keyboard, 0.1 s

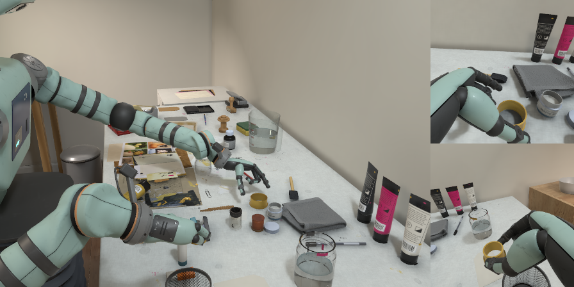R -32 401 561, 33 65 69, 90 0 -43, 14, tips 13 20 105, 12 55 105, 5 38 53. L 117 528 961, 37 64 -67, -88 0 -48, 51, tips 13 4 105, 13 -82 105, 5 -36 63. Base. Camera 575, 0 37 93, 100 0 0

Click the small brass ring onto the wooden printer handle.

R> x14 L> d1 f4 x7
